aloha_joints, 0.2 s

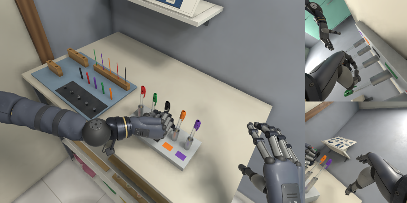R joints 11 61 -39 93 26 38 30, 542 -253 179, 68 60 -42, 31 28 91, 96, tips 15 -12 123, 21 106 124, 4 106 125, -13 107 122, -28 104 102. L joints 26 24 -69 98 -55 -31 4, 554 -21 107, 99 6 -10, -7 100 0, 0, tips 18 -36 106, 19 -53 107, 7 -43 68, -10 -40 60, -21 -40 54. Torso joints 816. Base. Camera 214 -182 553, 58 38 -72, 61 -79 8
[0.458, 0.425, -1.207, 1.708, -0.959, -0.540, 0.073, 0.00, 0.018, -0.036, 0.106, 0.019, -0.053, 0.107, 0.007, -0.043, 0.068, -0.010, -0.040, 0.060, -0.021, -0.040, 0.054, 0.189, 1.057, -0.677, 1.632, 0.449, 0.665, 0.518, 1.00, 0.015, -0.012, 0.123, 0.021, 0.106, 0.124, 0.004, 0.106, 0.125, -0.013, 0.107, 0.122, -0.028, 0.104, 0.102, 0.816, 0.000, 0.000, 0.000]

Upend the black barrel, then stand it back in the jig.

[0.478, 0.436, -1.216, 1.740, -0.905, -0.560, 0.034, 0.01, 0.018, -0.038, 0.105, 0.020, -0.050, 0.106, 0.007, -0.043, 0.065, -0.010, -0.041, 0.059, -0.021, -0.041, 0.053, 0.189, 1.057, -0.677, 1.632, 0.449, 0.665, 0.518, 1.00, 0.015, -0.012, 0.123, 0.021, 0.106, 0.124, 0.004, 0.106, 0.125, -0.013, 0.107, 0.122, -0.028, 0.104, 0.102, 0.816, 0.000, 0.000, 0.000]
